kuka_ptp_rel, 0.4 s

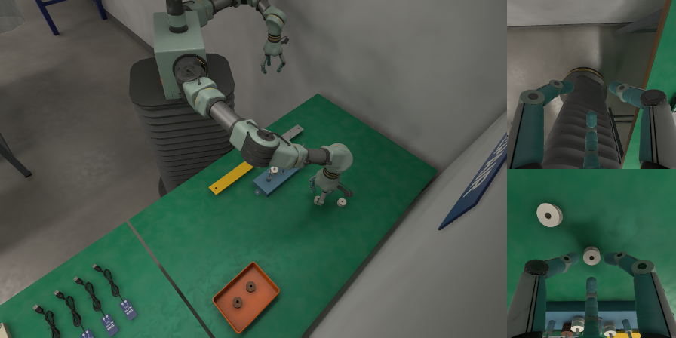R joints 98 68 -119 74 -106 84 -21, 468 -562 852, -1 -1 -100, -100 -1 1, 44, tips 0 -30 147, 26 15 147, -26 15 147. L joints 96 36 -94 115 -120 105 15, 441 137 949, 0 0 -100, 86 -52 0, 61, tips 0 38 146, 33 -19 146, -33 -19 147. Torso joints 347. Base. Camera 46 -1039 1787, 16 56 -81, 97 -22 4

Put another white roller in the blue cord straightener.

R: PTP_REL {A1 -0.08, A2 -0.08, A3 0.02, A4 -0.02, A5 0.01, A6 -0.05, A7 0.08}
R: GRIP(44.7)
L: PTP_REL {A1 -0.03, A2 0.02, A3 -0.02, A4 -0.10, A5 0.02, A6 -0.04, A7 -0.11}
L: GRIP(61.4)
